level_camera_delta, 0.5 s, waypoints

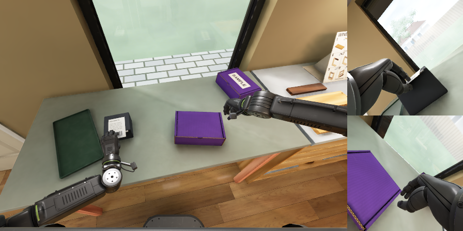R 236 511 399, -1 100 2, -20 -2 98, 14, tips 13 26 105, 18 52 105, 3 53 105, -11 53 102, -23 55 92. L -253 581 334, -20 62 76, 16 78 -60, 6, tips 13 -29 105, 18 -48 106, 3 -49 105, -11 -51 102, -23 -52 92. Base. Head 0 52. Camera 1519, 0 79 61, 100 0 0

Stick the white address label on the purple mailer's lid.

R500500500500500500499t500500500i500500500m500499500r500500500l500500500 L500500500500500500494t500490497i499508498m500503499r500511500l500510500 B500499500
